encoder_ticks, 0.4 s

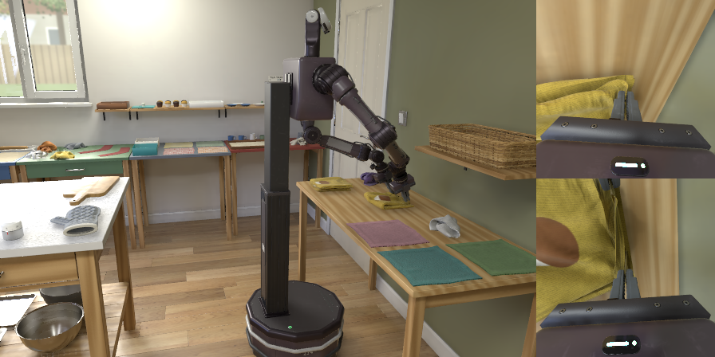R joints 39 26 -77 68 -23 -33 8, 550 -83 43, 44 17 -88, 90 -7 43, 3. L joints 7 -8 -13 67 4 -48 -79, 550 61 43, 44 -15 -89, 90 8 43, 4. Torso joints 931. Base. Camera -531 -1784 676, 20 94 -27, 98 -21 0
2488,2339,1174,2816,1786,1673,2137,3,2125,1962,1901,2813,2090,1504,1153,4,931,0,0,2048

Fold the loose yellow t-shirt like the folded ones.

2487,2340,1175,2817,1784,1674,2137,30,2125,1963,1901,2811,2089,1505,1153,30,931,0,0,2048
